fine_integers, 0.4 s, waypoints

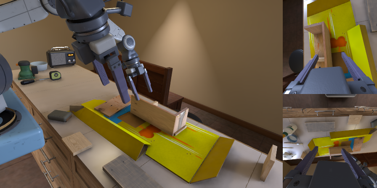R 519 -299 340, 43 9 -90, 8 99 14, 80. L 844 -104 172, 20 -37 -91, -98 -2 -21, 80. Camera 290 -596 494, 68 62 -40, 70 -71 8
51868,-29854,34014,1559,26977,1607,8000,84408,-10422,17178,20680,-21147,6264,8000

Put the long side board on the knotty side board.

51882,-29848,34016,1553,26978,1607,8000,85852,-13132,10706,20689,-21134,6263,8000
